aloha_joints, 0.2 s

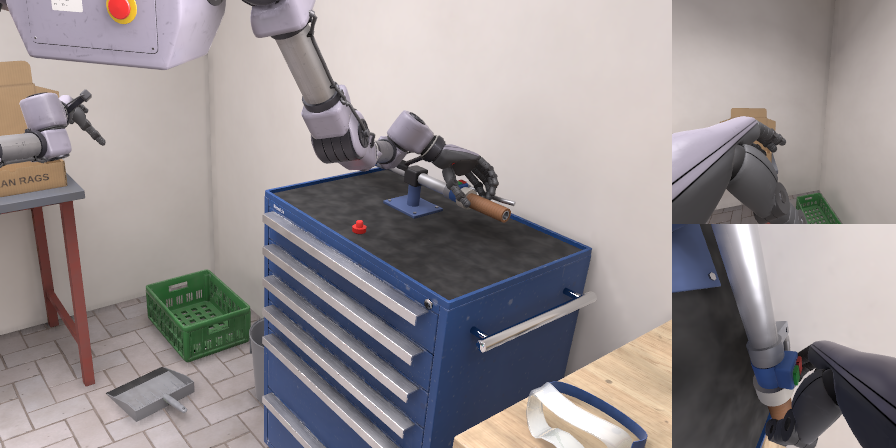R joints 21 16 53 -44 -69 33, 474 -581 92, -48 -56 -68, 76 -65 -1, 48, tips 14 16 124, 23 79 125, 5 79 125, -13 76 122, -34 77 109. L joints -39 10 120 -59 -24 116, 361 318 196, 71 -20 -67, -55 -75 -36, 96, tips 15 12 123, 26 -105 124, 5 -106 125, -16 -106 122, -40 -102 103. Torso joints 726. Base. Camera -979 -575 638, 89 20 -40, 23 -97 5
[-0.689, 0.183, 2.089, -1.022, -0.425, 2.018, 1.00, 0.015, 0.012, 0.123, 0.026, -0.105, 0.124, 0.005, -0.106, 0.125, -0.016, -0.106, 0.122, -0.040, -0.102, 0.103, 0.370, 0.284, 0.918, -0.771, -1.207, 0.579, 0.50, 0.014, 0.016, 0.124, 0.023, 0.079, 0.125, 0.005, 0.079, 0.125, -0.013, 0.076, 0.122, -0.034, 0.077, 0.109, 0.726, 0.000, 0.000, 0.000]

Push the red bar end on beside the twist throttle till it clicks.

[-0.689, 0.183, 2.089, -1.022, -0.426, 2.018, 1.00, 0.015, 0.012, 0.123, 0.026, -0.105, 0.124, 0.005, -0.106, 0.125, -0.016, -0.106, 0.122, -0.040, -0.102, 0.103, 0.370, 0.280, 0.994, -0.756, -1.263, 0.526, 0.48, 0.015, 0.016, 0.125, 0.023, 0.078, 0.126, 0.005, 0.078, 0.125, -0.013, 0.076, 0.122, -0.035, 0.077, 0.109, 0.726, 0.000, 0.000, 0.000]
